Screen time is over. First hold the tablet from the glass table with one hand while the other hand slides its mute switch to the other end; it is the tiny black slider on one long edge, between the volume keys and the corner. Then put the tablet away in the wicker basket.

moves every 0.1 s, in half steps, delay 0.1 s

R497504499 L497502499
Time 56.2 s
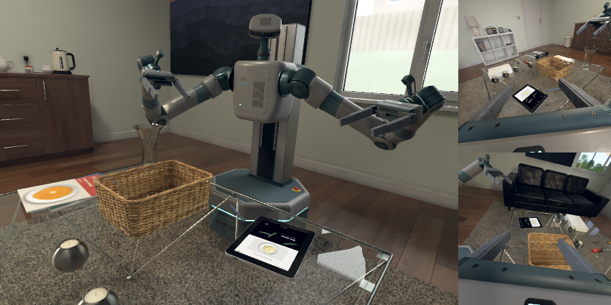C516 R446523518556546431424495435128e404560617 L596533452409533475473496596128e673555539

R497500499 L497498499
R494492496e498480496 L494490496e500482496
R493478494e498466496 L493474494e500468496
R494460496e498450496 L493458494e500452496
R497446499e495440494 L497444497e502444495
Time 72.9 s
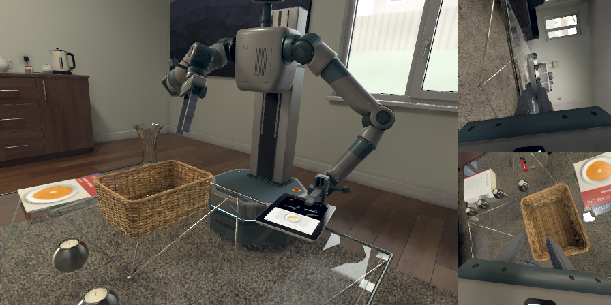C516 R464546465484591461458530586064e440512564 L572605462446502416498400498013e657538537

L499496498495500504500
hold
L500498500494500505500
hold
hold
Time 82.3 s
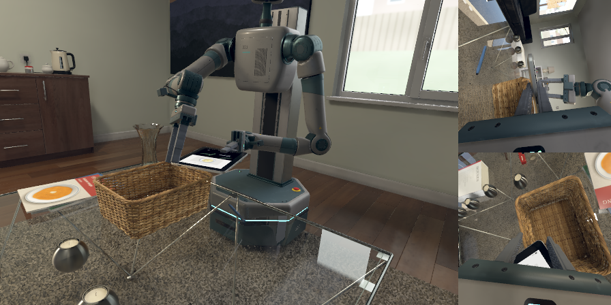C516 R458569455485591461457530585064e445514562 L498571493463500407500400500013e607572564

R501502493
R500500491
R500502491
R498500490
R498502490
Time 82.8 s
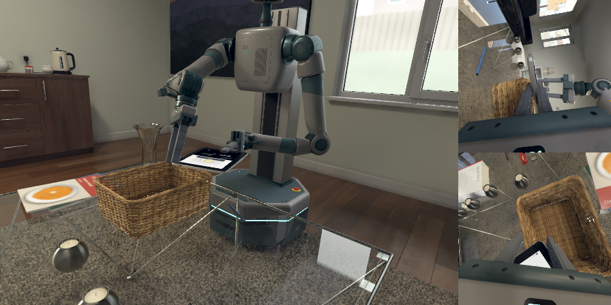C516 R458569453485591461457529585064e446513561 L498571493464500407500400500013e606573565

R498502490
R497502493
R490502498
R483500505
R475488522
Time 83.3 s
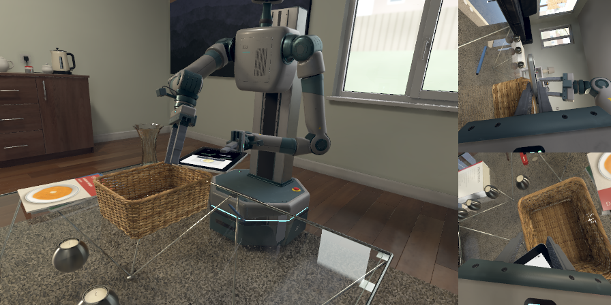C516 R458568451485591461457530585064e448512560 L498571493463500407500400500013e607572564

R473476538
R479470542
R490472537
R497482523
R499490513
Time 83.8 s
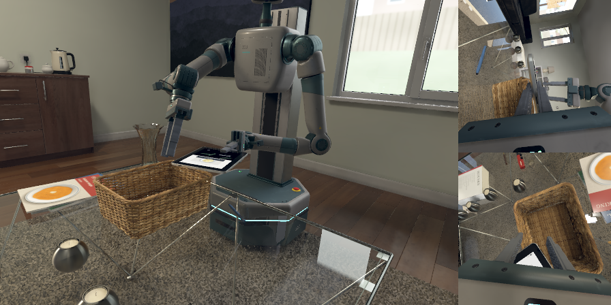C516 R454564458485590460457530585064e440513565 L498571493463500407500400500013e607572564

hold
hold
hold
R494482520 L491482495498502501500
R488460542 L480462489502506499500
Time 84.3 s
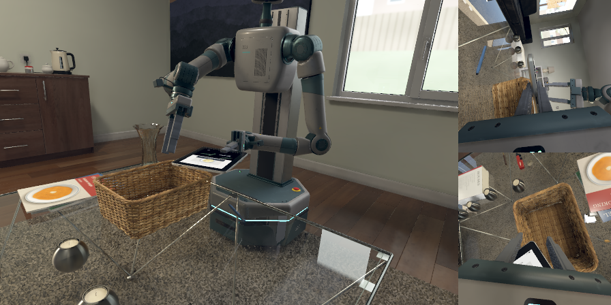C516 R454562459485591461457530585064e438513566 L498571493463500407500400500013e607572564

R475440572 L462434478505512498500e480502465
R466436592 L448416471509516496500e464502444
R454442604 L433406458515520493500e441500417
R446450609 L422408452520520491500e416496395
R440458612 L414416444525522487500e394486381
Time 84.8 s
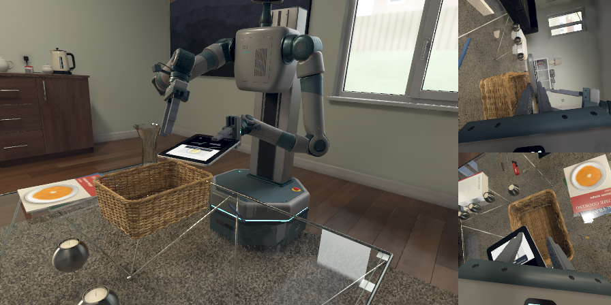C516 R448549476484590460457530585064e426513575 L488557487453515413493401487013e602573556

R439460613 L409430442527520486500e379476375
R439460615 L406444441526520484500e373462377
R439460615 L403458440526520484500e372450384
R439460615 L402470438527520482500e375440391
R439458613e433468595 L404478437526518480500e377432401
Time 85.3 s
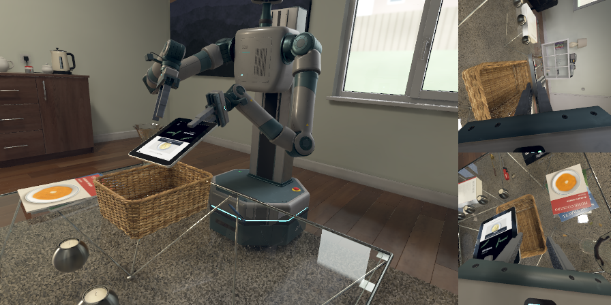C516 R435540500484590460457530585064e410513594 L468544474445543429474410466013e577567528

R439458615e429452602 L407486439526516480500e383428414
R440458612e434450604 L412494441522514481500e394428429
R450464599 L431496452518512486500e416438448
R461472579 L449500464511508491500e440452463
R474482551 L471500480505504496500e465470481
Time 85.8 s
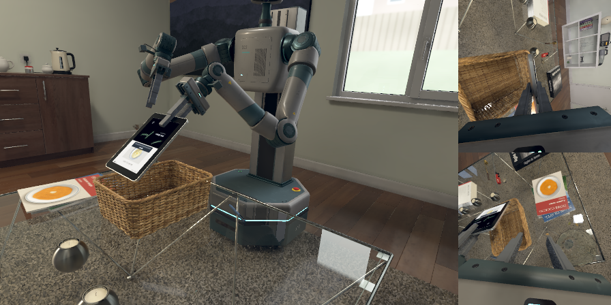C516 R422532523484590460457530585064e396506616 L449543462446566447454425453013e553552510

R486490528 L486500489
hold
hold
hold
hold
hold
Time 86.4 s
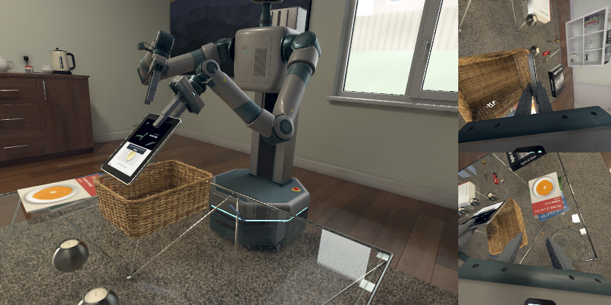C516 R419530528485591461457530585064e393504623 L446543460447568449452427452013e548549507

R503500501 L503498501
L504498500
R504498500
hold
R503500501
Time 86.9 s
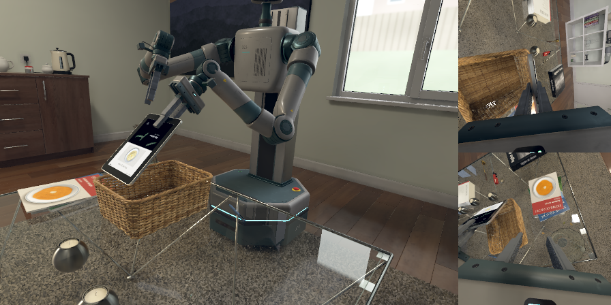C516 R420530528485591461457530585064e393504623 L446543460447568449452426452013e549549507

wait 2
L501522502499500503500
L503550501
L503588501
L504606500499500503500
L505618502e534536537
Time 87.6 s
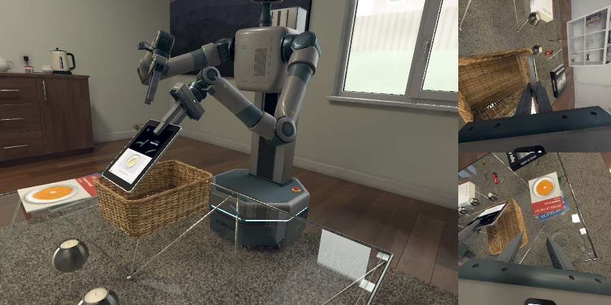C516 R420530528485591461457530585064e393504623 L446551460447568449452427452013e552552509

L505618502502500504500e530534539
L503604503
L503586503
L502560504
L503542503
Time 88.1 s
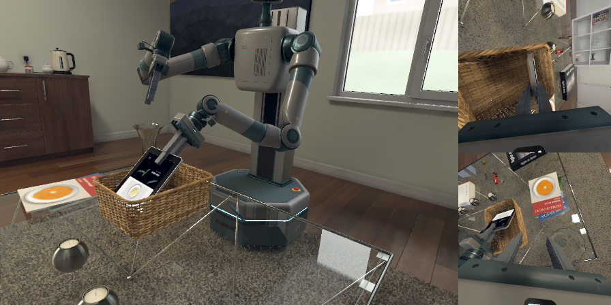C516 R420530528485591461457530585064e393504623 L447575460447568450453427451013e559559517

L503526503500500500500
L504520505505500498517
L504516505510500493500
L508524508515500489540
L509532509519500483540
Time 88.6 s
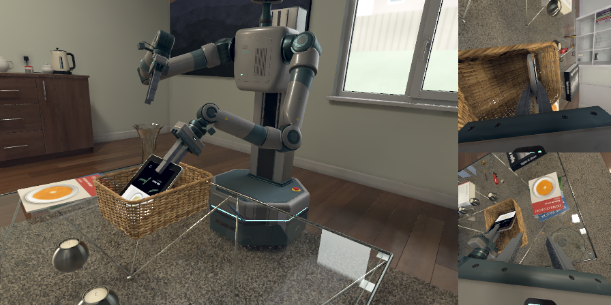C516 R420529528485591461457530585064e393504623 L447581460448570451452428449014e560560518

L508540508523498479540
L507552506528498474540
L506558504530500474540
L510560507530500474540
L513568510528500474540
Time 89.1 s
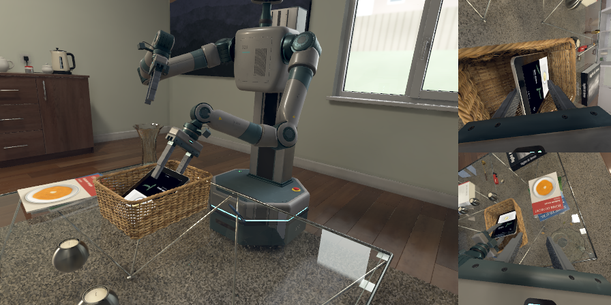C516 R420530528485591461457530585064e393504623 L449589462459583463443444439070e554556515

L515566515526500475531
L515560513523500477500
L514550511520500480500
L512542508519500483500
L511534506516500486500
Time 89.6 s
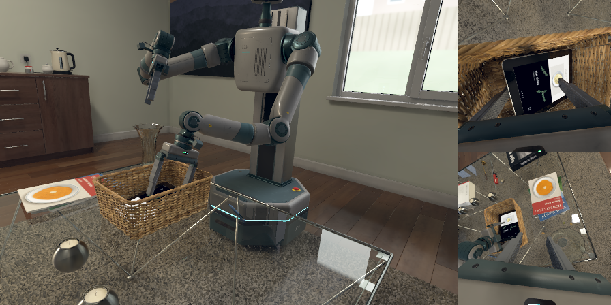C516 R420530528485591461457530585064e393504623 L451603464474594479435467431128e545551513

L511526504512500488500
L509518505
L510512507
hold
hold
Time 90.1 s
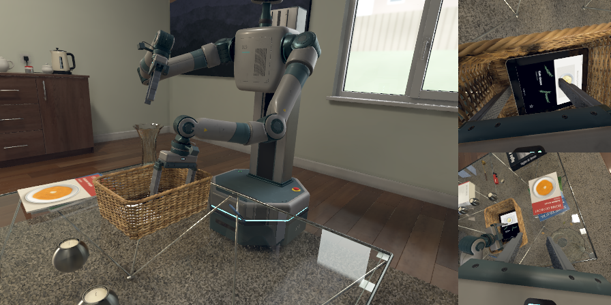C516 R420530528485591461457530585064e393504623 L453608466482597487433478429128e542549512

hold
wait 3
L502504499
hold
hold
hold
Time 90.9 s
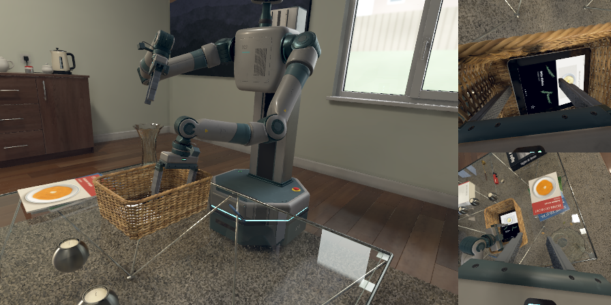C516 R420530528485591461457530585064e393504623 L454609466482597487433478429128e542549512

L502496504
L504486505
L507460506
L511432506e508498492
L511408506497500503500e511498491
L514396507494500507500
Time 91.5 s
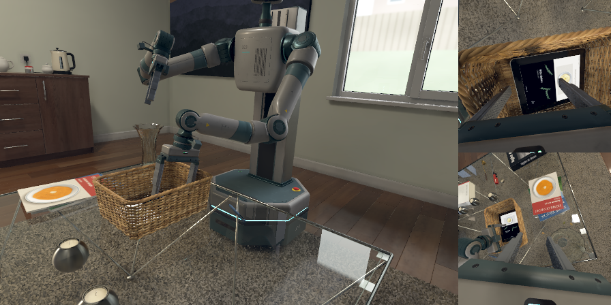C516 R420530528485591461457530585064e393504623 L455601467482597487434478429128e543550511

L512390508491500509500
L512388508489500509500
L511388506488500512500
L513394505488500512500
L511412504491500509500
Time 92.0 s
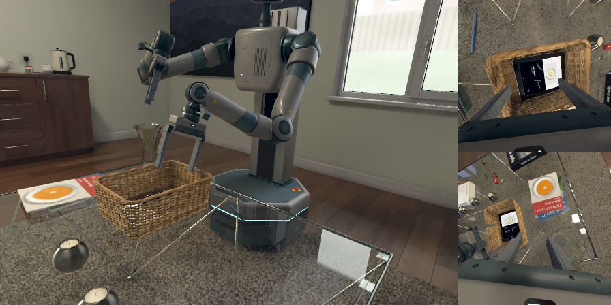C516 R420530528485591461457530585064e393504623 L458577468474594479436467431128e547549509

L506434504494500505500
L503464503497500503500
hold
L502498499
hold
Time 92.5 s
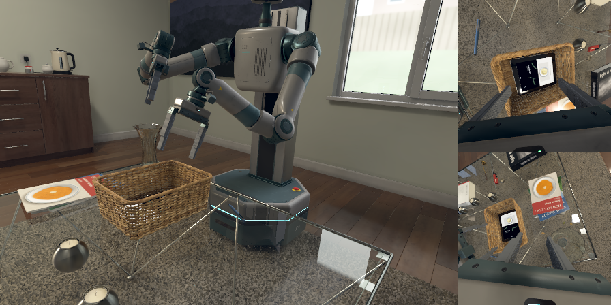C516 R420530528485591461457530585064e393504623 L459566469470592475437462432128e548548507

hold
hold
hold
hold
hold
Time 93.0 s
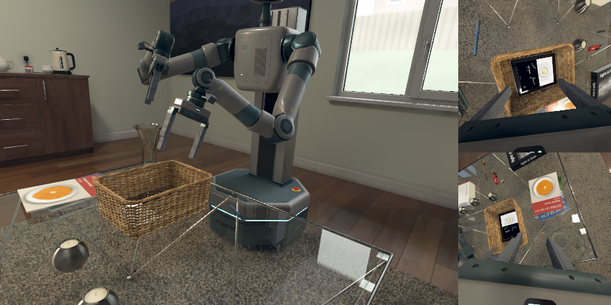C516 R420530528485591461457530585064e393504623 L459566469471592475437462432128e548548506

hold
hold
hold
hold
hold
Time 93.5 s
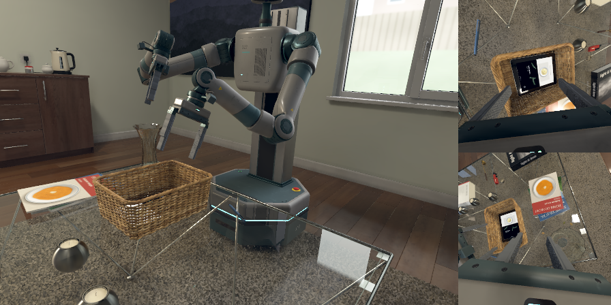C516 R420530528485591461457530585064e393504623 L459566469471592475437462432128e548548506

done
